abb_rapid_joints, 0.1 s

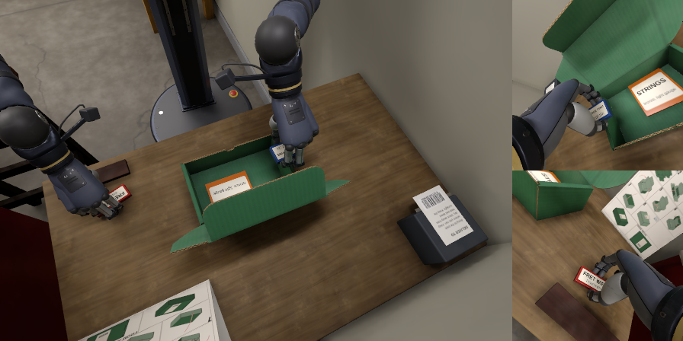R joints 18 41 -32 84 45 -45 0, 551 -300 15, 0 0 -100, 95 33 0, 34, tips 15 21 125, 24 70 125, 6 70 125, -10 40 66, -21 39 60. L joints 34 12 -39 88 5 -79 42, 608 95 119, 0 1 -100, -100 -8 0, 35, tips 15 -21 125, 24 -71 126, 6 -71 125, -10 -43 56, -22 -42 51. Torso joints 803. Base. Camera 829 -73 631, -35 18 -92, 35 94 5
T_ROB_R: MoveAbsJ [18.1,41.4,-31.9,84.3,44.6,-45.2,0.5], vmax, fine, tool0;
T_ROB_R: g_MoveTo 34.0;
T_ROB_R: Set_thumb [14.7,21.0,125.1];
T_ROB_R: Set_index [23.6,69.8,125.5];
T_ROB_R: Set_middle [6.3,70.1,125.5];
T_ROB_R: Set_ring [-9.9,40.2,66.3];
T_ROB_R: Set_little [-21.4,38.9,59.7];
T_ROB_L: MoveAbsJ [33.6,12.4,-38.9,87.8,5.2,-79.3,41.9], vmax, fine, tool0;
T_ROB_L: g_MoveTo 35.0;
T_ROB_L: Set_thumb [15.1,-21.2,124.6];
T_ROB_L: Set_index [24.2,-71.3,125.5];
T_ROB_L: Set_middle [6.4,-71.1,125.2];
T_ROB_L: Set_ring [-9.8,-42.9,55.5];
T_ROB_L: Set_little [-21.9,-41.5,50.7];
Set_torso [803.2];
Set_base [0.0,0.0,0.0];

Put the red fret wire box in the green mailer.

T_ROB_R: MoveAbsJ [18.0,41.3,-31.9,83.9,44.6,-44.7,0.2], vmax, fine, tool0;
T_ROB_R: g_MoveTo 18.0;
T_ROB_R: Set_thumb [15.7,29.0,123.1];
T_ROB_R: Set_index [23.6,63.8,124.5];
T_ROB_R: Set_middle [6.3,64.1,124.5];
T_ROB_R: Set_ring [-9.9,40.2,64.3];
T_ROB_R: Set_little [-21.4,38.9,57.7];
T_ROB_L: MoveAbsJ [37.1,9.8,-43.5,82.9,6.5,-77.2,44.3], vmax, fine, tool0;
T_ROB_L: g_MoveTo 20.2;
T_ROB_L: Set_thumb [16.0,-34.9,121.5];
T_ROB_L: Set_index [23.5,-64.5,124.3];
T_ROB_L: Set_middle [5.9,-64.4,122.8];
T_ROB_L: Set_ring [-9.9,-43.1,55.2];
T_ROB_L: Set_little [-21.6,-41.5,50.7];
